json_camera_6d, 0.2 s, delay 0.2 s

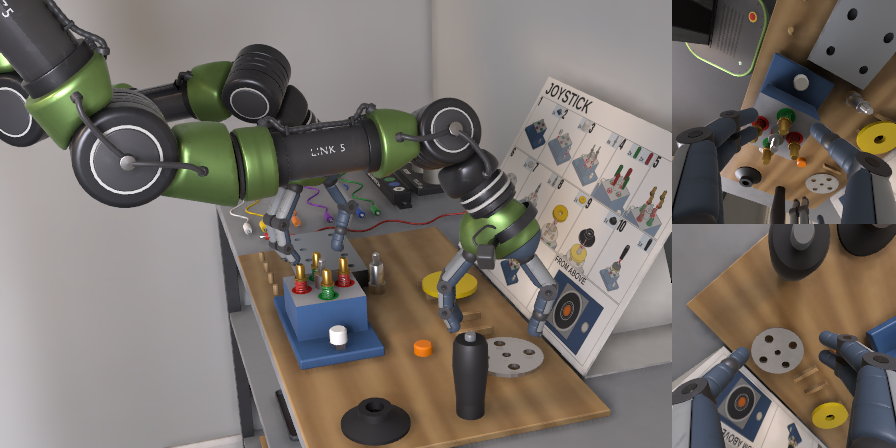R 187 113 1082, 2 92 38, -97 -8 25, 76, tips 0 -47 146, 12 46 147, -12 46 147. L -30 29 1226, 4 96 27, 83 -18 53, 58, tips 0 38 145, 12 -36 147, -12 -37 147. Base. Camera 601, -6 -93 -37
{"right": {"position": [0.187, 0.113, 1.082], "rotation": [-0.260, 0.373, -0.891, -0.965, -0.082, 0.247], "gripper": 0.076, "thumb": [0.000, -0.047, 0.146], "index": [0.012, 0.046, 0.147], "middle": [-0.012, 0.046, 0.147]}, "left": {"position": [-0.030, 0.029, 1.226], "rotation": [-0.559, -0.207, 0.803, 0.829, -0.182, 0.530], "gripper": 0.058, "thumb": [0.000, 0.038, 0.145], "index": [0.012, -0.036, 0.147], "middle": [-0.012, -0.037, 0.147]}, "base": [0.000, 0.000, 0.000]}

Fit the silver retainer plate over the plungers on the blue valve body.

{"right": {"position": [0.210, 0.130, 1.121], "rotation": [-0.249, 0.380, -0.891, -0.968, -0.061, 0.245], "gripper": 0.077, "thumb": [0.000, -0.048, 0.145], "index": [0.012, 0.047, 0.147], "middle": [-0.012, 0.046, 0.147]}, "left": {"position": [-0.032, -0.003, 1.241], "rotation": [-0.582, -0.216, 0.784, 0.812, -0.193, 0.550], "gripper": 0.064, "thumb": [0.000, 0.041, 0.145], "index": [0.012, -0.039, 0.146], "middle": [-0.012, -0.039, 0.146]}, "base": [0.000, 0.000, 0.000]}
